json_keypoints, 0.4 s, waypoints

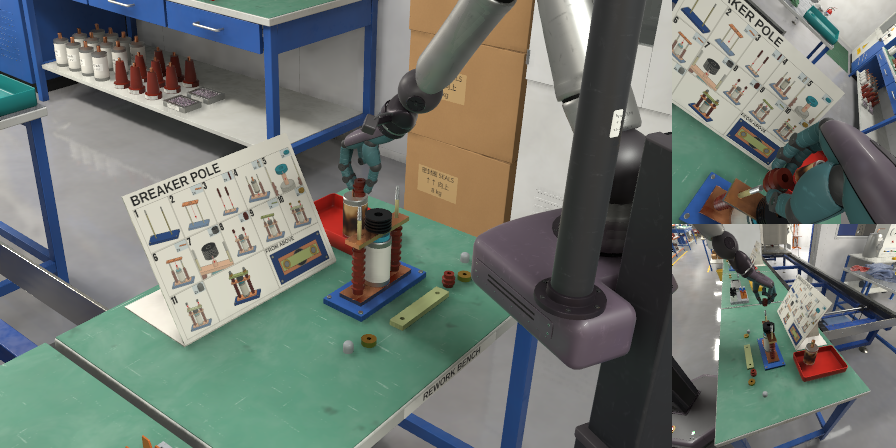R 531 157 1068, 0 0 -100, 91 42 0, 18, tips 15 29 124, 23 62 125, 7 62 125, -11 42 56, -22 42 51. Camera -733 795 1756, 80 -37 -48, -42 -91 1
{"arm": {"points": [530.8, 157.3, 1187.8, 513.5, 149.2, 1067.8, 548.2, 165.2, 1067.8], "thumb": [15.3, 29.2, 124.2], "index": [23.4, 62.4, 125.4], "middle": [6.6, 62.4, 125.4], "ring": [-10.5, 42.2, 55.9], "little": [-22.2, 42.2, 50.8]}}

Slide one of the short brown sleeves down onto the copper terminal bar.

{"arm": {"points": [529.6, 156.5, 1148.9, 519.0, 151.5, 1028.9, 540.3, 161.3, 1028.9], "thumb": [16.1, 41.3, 121.1], "index": [22.6, 56.8, 123.6], "middle": [6.3, 55.6, 122.7], "ring": [-10.7, 42.4, 55.8], "little": [-21.8, 42.2, 50.7]}}
